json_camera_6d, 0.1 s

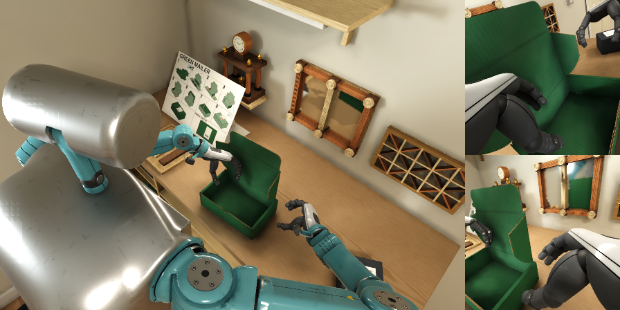R 166 189 996, -63 16 76, 48 -69 54, 58, tips 15 10 124, 21 83 126, 4 83 125. L -18 85 1134, 22 87 45, -95 29 -11, 58, tips 15 -11 124, 21 -83 125, 4 -83 125. Base. Camera 1000, 0 -69 -73
{"right": {"position": [0.166, 0.189, 0.996], "rotation": [-0.606, -0.710, -0.358, 0.483, -0.687, 0.543], "gripper": 0.058, "thumb": [0.015, 0.010, 0.124], "index": [0.021, 0.083, 0.126], "middle": [0.004, 0.083, 0.125]}, "left": {"position": [-0.018, 0.085, 1.134], "rotation": [0.230, 0.403, -0.886, -0.949, 0.295, -0.112], "gripper": 0.058, "thumb": [0.015, -0.011, 0.124], "index": [0.021, -0.083, 0.125], "middle": [0.004, -0.083, 0.125]}, "base": [0.000, 0.000, 0.000]}

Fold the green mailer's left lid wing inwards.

{"right": {"position": [0.147, 0.212, 0.980], "rotation": [-0.724, -0.611, -0.320, 0.377, -0.739, 0.558], "gripper": 0.058, "thumb": [0.014, 0.010, 0.124], "index": [0.021, 0.084, 0.126], "middle": [0.004, 0.084, 0.125]}, "left": {"position": [-0.042, 0.072, 1.140], "rotation": [0.291, 0.273, -0.917, -0.909, 0.377, -0.176], "gripper": 0.058, "thumb": [0.015, -0.011, 0.124], "index": [0.021, -0.083, 0.125], "middle": [0.004, -0.083, 0.125]}, "base": [0.000, 0.000, 0.000]}
